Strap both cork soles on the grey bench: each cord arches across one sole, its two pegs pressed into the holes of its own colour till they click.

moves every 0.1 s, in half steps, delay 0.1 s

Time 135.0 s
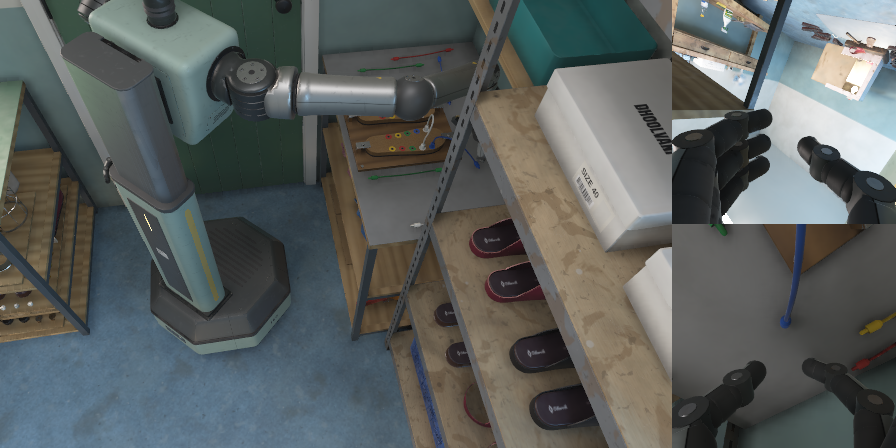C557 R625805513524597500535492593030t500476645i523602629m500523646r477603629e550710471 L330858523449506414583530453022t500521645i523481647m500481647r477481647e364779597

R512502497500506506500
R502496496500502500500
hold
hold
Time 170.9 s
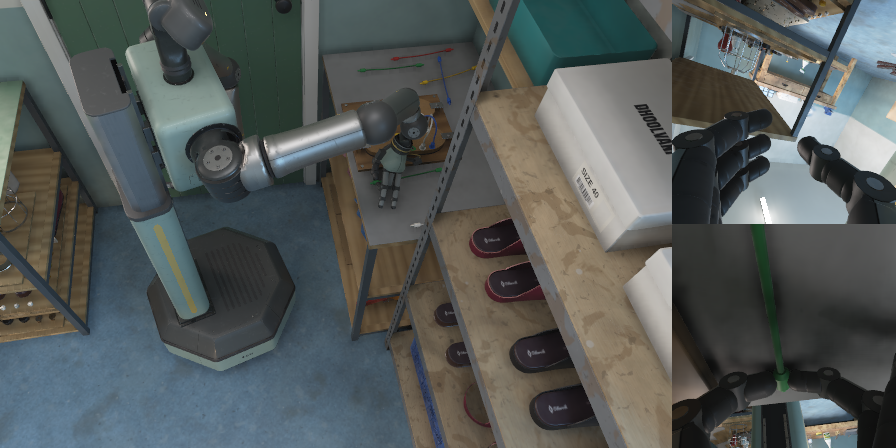C557 R544827498463591481527491404007t500485629i523596635m500510631r477595636e530719460 L356880542413506451548530418022t500521645i523481647m500481647r477481647e423801590

Ri500496503r500493504
hold
R498504498i500496503r500495503
Rr500494503
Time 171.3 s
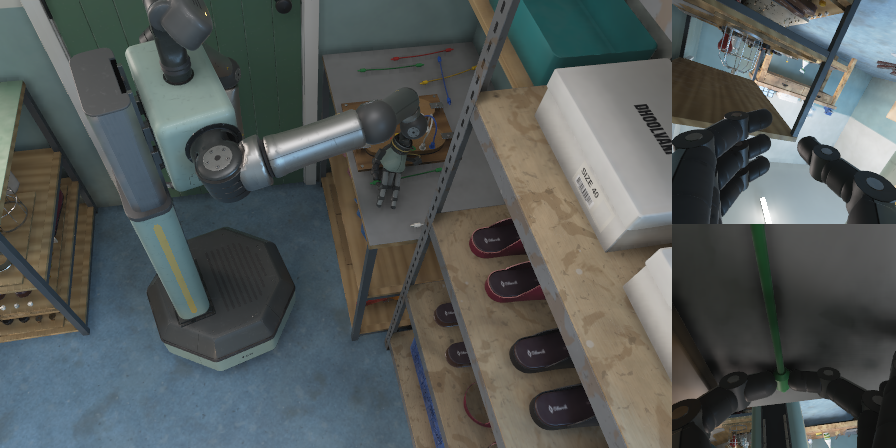C557 R544827498463591480527490404007t500485629i523596635m500510631r477587640e530719460 L356880542413506451548530418022t500521645i523481647m500481647r477481647e423801589

hold
Rt500509495i500498502m500486491r500499500
Rt500517489m500474480r500503499
R496490498504500498500t500524481i500497503m500466466r500501500
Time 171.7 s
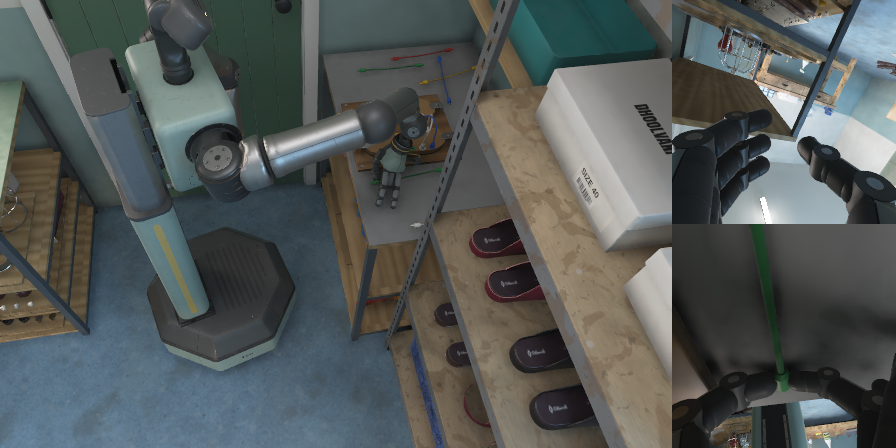C557 R544827498463591480527490404007t500486629i523596635m500510630r477584642e530719460 L356880542413506451548530418022t500521645i523481647m500481647r477481647e423801589

R496466498504502494500i500494504r500497502
R500434498509508484500t500525480m500465465
R504406498515514471500i500497502m500464465r500496502
R508394498522518457500t500523481i500499500m500465467r500496502
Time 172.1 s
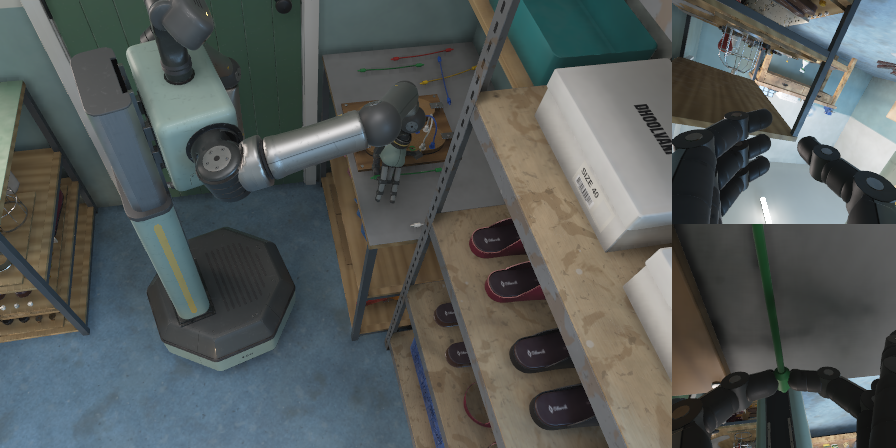C557 R544817498471595486522492403006t500487629i523588641m500511631r477582643e531713453 L357880542413506451548530418022t500521645i523481647m500481647r477481647e423801590

R512398501526522449500t500520484i500500499m500468472r500494502
R520412505530524449500t500517487i500498501m500472477r500493503
R528424509534524447500t500514490m500476482r500493503
R536438512538526448500t500512491i500503498m500479485r500496502e481482421
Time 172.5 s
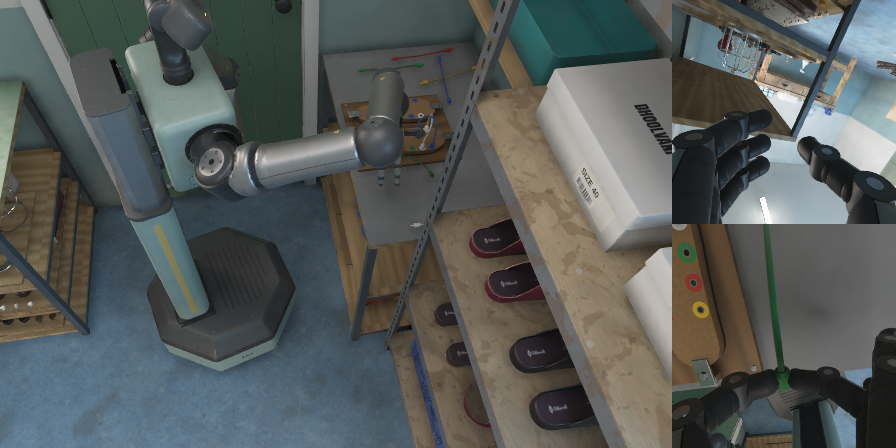C557 R550795500513599511504511401006t500487630i523581645m500510632r477575646e527698423 L356880542413506451548530418022t500521645i523481647m500481647r477481647e423801589

R543446516542526446500i500506497r500499500
R553458520544524448500t500514490i500507496m500477483r500502499
R561470525546522448500t500515490m500476482r500504498
R571482529544518450500t500517488m500473478
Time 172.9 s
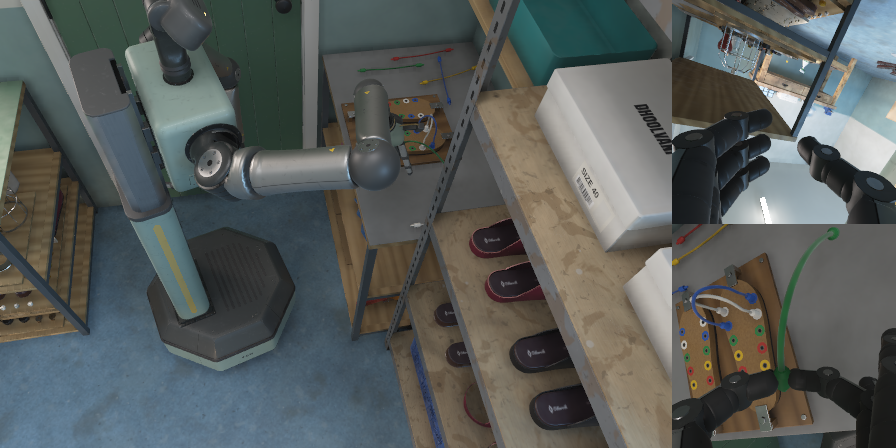C557 R562785505552577535496544410006t500486629i523587642m500510632r477575646e526700411 L356880542413506451548530418022t500521645i523481647m500481647r477481647e423801589

R579494533542514448500t500519485i500502499m500470473e518560489
R574518539524510451500t500521483m500467470e527554531
R556550548494506458500t500523480m500465465
R529574561471502465500t500524479m500464463r500501500
